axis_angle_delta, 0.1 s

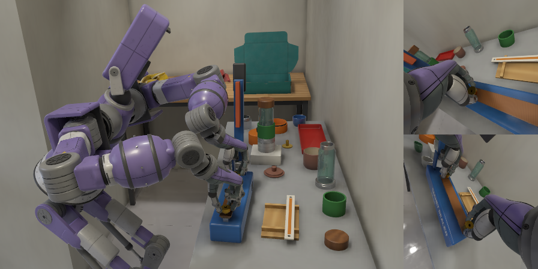R 546 -265 102, -1 -1 -100, 68 73 -1, 19, tips 16 29 124, 24 63 126, 6 63 125, -10 40 59. L 525 -66 101, 0 0 -100, -63 -78 0, 19, tips 14 -29 124, 24 -63 125, 6 -62 126, -10 -41 60. Base. Camera 827 -1176 682, -32 87 -37, 95 32 -6

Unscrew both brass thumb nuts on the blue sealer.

right position: 0.0 0.0 0.0; rotation: 0.03 0.00 1.00 23.0; gripper: 0.4; thumb: -0.1 1.5 -0.4; index: -0.2 -0.9 -0.3; middle: 0.0 -0.6 -0.2; ring: 0.0 0.1 -0.1
left position: 0.1 -0.1 0.0; rotation: 0.00 0.00 1.00 22.5; gripper: 0.4; thumb: 0.3 -1.6 -0.5; index: -0.1 0.7 -0.2; middle: 0.0 0.8 -0.3; ring: 0.0 -0.1 -0.2
base: 0.0 0.0 0.0
